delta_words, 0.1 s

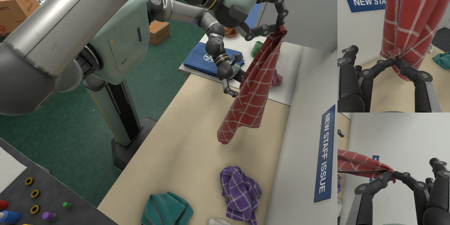R 227 217 392, 91 41 -1, 41 -91 0, 0, tips 0 -11 144, 23 78 145, 0 5 144, -23 78 145. L 257 539 464, 36 35 -86, -92 1 -39, 0, tips 0 11 144, 23 -77 145, 0 -6 144, -23 -78 145. Base. Camera 1592, -4 81 59, 100 4 0

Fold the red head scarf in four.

R right 0t500521489i500501500m500473483r500500500 L right 0 open 17t500513501i500483491m500485502r500482490 B500500500
